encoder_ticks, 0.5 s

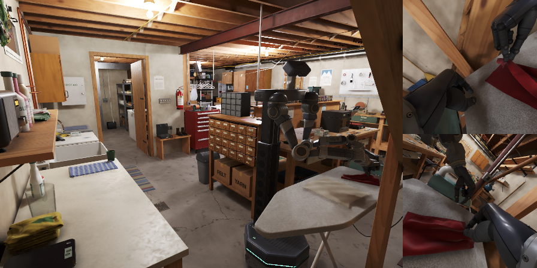R joints 0 41 -44 56 78 -51 -65, 528 140 95, 7 38 -92, 17 91 39, 0, tips 15 39 126, 17 52 126, 6 45 63, -10 43 56, -22 42 51. L joints 67 6 -44 97 37 -58 -34, 505 283 80, 26 -14 -96, -96 10 -27, 1, tips 15 -35 125, 16 -58 126, 6 -44 74, -10 -40 66, -21 -39 60. Torso joints 701. Base. Camera 917 -1456 630, -78 58 -21, 60 80 -1
2047,2512,1552,2682,2939,1471,1308,0,15,39,126,17,52,126,6,45,63,-10,43,56,-22,42,51,2809,2111,1546,3149,2464,1392,1663,1,15,-35,125,16,-58,126,6,-44,74,-10,-40,66,-21,-39,60,701,0,0,2048

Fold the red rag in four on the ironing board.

2082,2472,1587,2689,2993,1462,1222,0,17,58,119,20,35,119,6,45,62,-10,43,56,-21,41,51,2809,2112,1546,3148,2464,1392,1663,1,15,-35,125,16,-58,126,6,-44,74,-10,-40,66,-21,-39,60,701,0,0,2048
